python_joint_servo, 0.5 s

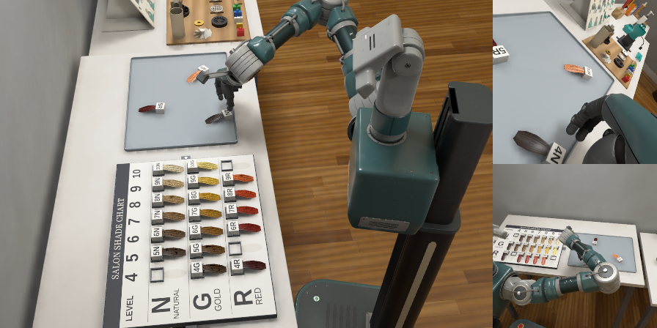R joints 128 65 -122 127 71 -101 117, 448 -298 66, 0 0 -100, 48 -88 0, 35, tips 15 22 125, 24 72 125, 6 72 125, -10 41 66, -21 39 59. Torso joints 557. Base. Camera 210 867 1070, 11 -68 -73, -99 -15 0
arm.servo_j([2.228, 1.133, -2.133, 2.222, 1.231, -1.763, 2.046])
arm.gripper.move(0.035)
arm.move_thumb(0.015, 0.022, 0.125)
arm.move_index(0.024, 0.072, 0.125)
arm.move_middle(0.006, 0.072, 0.125)
arm.move_ring(-0.010, 0.041, 0.066)
arm.move_little(-0.021, 0.039, 0.059)
torso.move(0.557)
base.move(0.000, 0.000, 0.000)

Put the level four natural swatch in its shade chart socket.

arm.servo_j([2.172, 1.126, -2.196, 2.236, 1.159, -1.700, 2.105])
arm.gripper.move(0.029)
arm.move_thumb(0.015, 0.027, 0.125)
arm.move_index(0.024, 0.069, 0.125)
arm.move_middle(0.006, 0.068, 0.125)
arm.move_ring(-0.010, 0.041, 0.065)
